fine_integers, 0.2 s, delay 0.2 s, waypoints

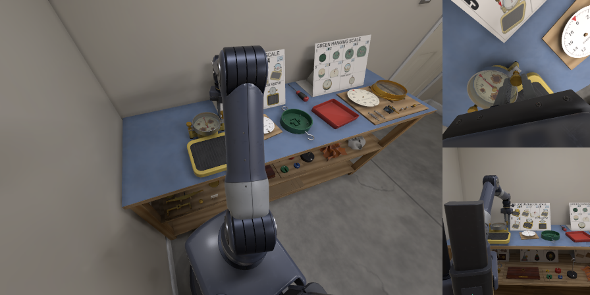R 560 -221 129, -2 0 -100, -59 -81 1, 24. Base. Camera 6 115 675, 53 -31 -79, -51 -86 0
56012,-22096,12927,29802,-9641,-211,2434,0,0,0

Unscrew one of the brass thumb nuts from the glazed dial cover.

56215,-23675,13660,29800,-9661,-244,1749,-58,43,0
